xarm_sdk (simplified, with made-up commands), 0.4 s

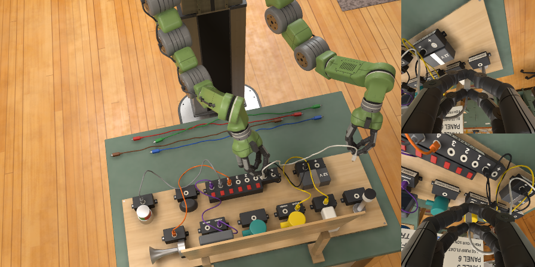R 647 -1 192, 44 23 -87, -47 88 0, 0, tips 18 -4 145, 18 5 146, -18 8 146, -18 -7 146. L 647 331 191, 43 -23 -87, 47 88 0, 0, tips 18 3 145, 18 -5 147, -18 -9 147, -18 6 147. Base. Camera 1218 -197 1496, -49 3 -87, 19 98 -8
right.set_servo_cartesian([647.2, -1.2, 191.6, -179.9, 29.5, -152.2])
right.set_gripper_position(0)
right.move_thumb(18.4, -3.5, 145.5)
right.move_index(18.4, 5.3, 145.6)
right.move_middle(-18.4, 8.4, 146.2)
right.move_ring(-18.4, -6.9, 146.2)
left.set_servo_cartesian([646.9, 331.2, 190.6, -179.9, 29.5, 151.7])
left.set_gripper_position(0)
left.move_thumb(18.4, 3.4, 145.4)
left.move_index(18.4, -5.2, 146.8)
left.move_middle(-18.4, -8.6, 147.0)
left.move_ring(-18.4, 6.1, 146.8)
base.move(0.0, 0.0, 0.0)

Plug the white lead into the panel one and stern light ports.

right.set_servo_cartesian([647.1, -2.9, 191.8, -179.9, 29.5, -152.1])
right.set_gripper_position(2)
right.move_thumb(18.4, 28.2, 122.5)
right.move_index(18.4, -38.8, 107.7)
right.move_middle(-18.4, -36.9, 109.8)
right.move_ring(-18.4, 38.0, 108.0)
left.set_servo_cartesian([646.8, 330.4, 190.5, -179.9, 29.5, 151.7])
left.move_thumb(18.4, -28.6, 122.3)
left.move_index(18.4, 41.3, 105.6)
left.move_middle(-18.4, 38.6, 106.8)
left.move_ring(-18.4, -40.2, 106.6)
base.move(0.0, -0.2, 0.0)
